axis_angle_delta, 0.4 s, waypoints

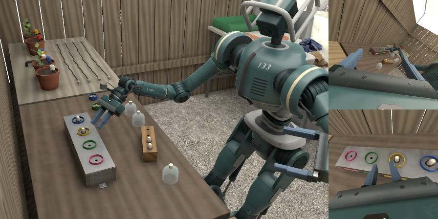R 680 -230 114, 75 28 -60, 35 -94 0, 32. L 368 434 359, 63 -78 -7, -72 -61 32, 110. Base. Camera 925 881 825, -39 -78 -50, -90 42 4

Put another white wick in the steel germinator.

right position: -12.6 7.7 -0.1; rotation: 0.01 0.00 1.00 11.2; gripper: 3.2
left position: 0.0 0.0 0.0
base: 0.0 0.0 0.0
